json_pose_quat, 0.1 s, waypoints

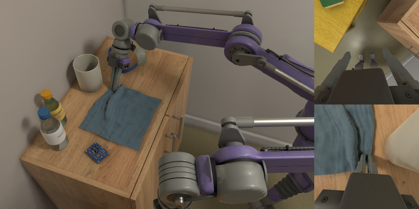R 540 -637 816, 34 23 -91, 52 -86 -2, 5. L 564 -45 975, 0 0 -100, 0 -100 0, 80. Camera 680 132 1686, -24 -56 -79, -92 38 1
{"right": {"position": [0.540, -0.637, 0.816], "rotation": [0.068, -0.942, -0.259, -0.201], "gripper": 0.005}, "left": {"position": [0.564, -0.045, 0.975], "rotation": [0.000, 1.000, 0.000, 0.001], "gripper": 0.080}}

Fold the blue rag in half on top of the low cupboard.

{"right": {"position": [0.539, -0.635, 0.811], "rotation": [0.070, -0.942, -0.260, -0.199], "gripper": 0.000}, "left": {"position": [0.565, -0.046, 0.975]}}
